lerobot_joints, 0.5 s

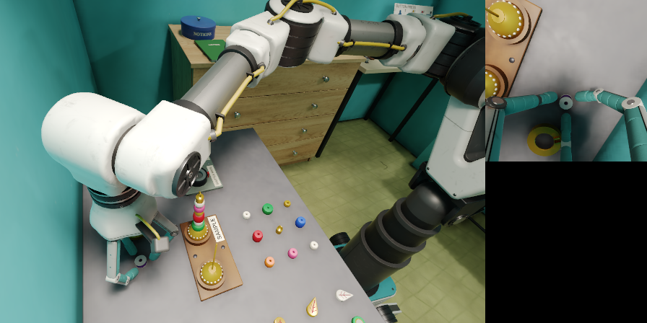R joints 96 6 -99 61 95 -83 49, 725 12 18, 0 0 -100, 100 8 0, 31, tips 0 -22 200, 19 11 199, -19 11 200. Torso joints 285. Base. Camera 662 234 493, -28 -66 -70, -96 25 15
{"j1.pos": 96.5, "j2.pos": 6.4, "j3.pos": -99.4, "j4.pos": 60.8, "j5.pos": 95.4, "j6.pos": -82.6, "j7.pos": 49.1, "grip.pos": 18, "thumb_x.pos": 0.0, "thumb_y.pos": -21.7, "thumb_z.pos": 199.6, "index_x.pos": 19.1, "index_y.pos": 10.7, "index_z.pos": 199.4, "middle_x.pos": -19.0, "middle_y.pos": 10.8, "middle_z.pos": 199.8, "t1.pos": 284.6, "forward.pos": 0.0, "left.pos": 0.0, "turn_left.pos": 0.0}

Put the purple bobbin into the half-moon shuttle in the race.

{"j1.pos": 96.1, "j2.pos": 6.5, "j3.pos": -99.5, "j4.pos": 61.0, "j5.pos": 95.1, "j6.pos": -82.2, "j7.pos": 49.3, "grip.pos": 18, "thumb_x.pos": 0.0, "thumb_y.pos": -21.5, "thumb_z.pos": 199.6, "index_x.pos": 19.2, "index_y.pos": 10.5, "index_z.pos": 199.3, "middle_x.pos": -18.5, "middle_y.pos": 11.3, "middle_z.pos": 199.7, "t1.pos": 284.6, "forward.pos": 0.0, "left.pos": -0.1, "turn_left.pos": 0.0}
